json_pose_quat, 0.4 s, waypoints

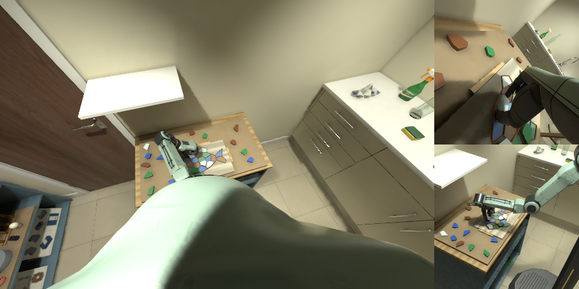R 585 80 54, -20 -5 -98, 25 -97 0, 26, tips 20 26 149, 20 87 150, 8 54 75, -14 52 68. Base. Camera 98 -11 936, 52 -9 -85, -17 -99 0
{"arm": {"position": [0.585, 0.080, 0.054], "rotation": [0.013, 0.987, 0.126, -0.101], "gripper": 0.026, "thumb": [0.020, 0.026, 0.149], "index": [0.020, 0.087, 0.150], "middle": [0.008, 0.054, 0.075], "ring": [-0.014, 0.052, 0.068]}, "base": [0.000, 0.000, 0.000]}

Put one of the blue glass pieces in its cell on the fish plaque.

{"arm": {"position": [0.587, 0.095, 0.081], "rotation": [0.013, 0.986, 0.131, -0.101], "gripper": 0.029, "thumb": [0.020, 0.023, 0.149], "index": [0.020, 0.089, 0.150], "middle": [0.008, 0.053, 0.083], "ring": [-0.014, 0.050, 0.074]}, "base": [0.000, 0.000, 0.001]}
